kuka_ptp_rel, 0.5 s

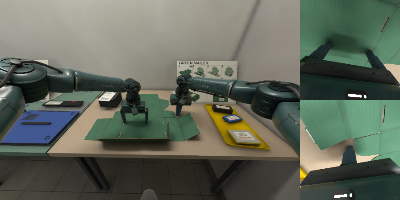R joints 97 24 -107 62 -77 81 -143, 587 -173 14, -1 1 -100, 1 100 1, 0. L joints 109 16 -121 79 -67 69 -127, 523 76 15, 1 0 -100, 2 100 0, 110. Torso joints 258. Base. Camera 117 -1 407, 85 -1 -53, -1 -100 0

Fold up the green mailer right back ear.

R: PTP_REL {A1 1.05, A2 -1.46, A3 0.75, A4 -0.81, A5 0.51, A6 1.56, A7 0.69}
R: GRIP(0.4)
L: PTP_REL {A1 -0.02, A2 0.03, A3 0.00, A4 -0.02, A5 0.01, A6 0.00, A7 -0.05}
L: GRIP(110.0)
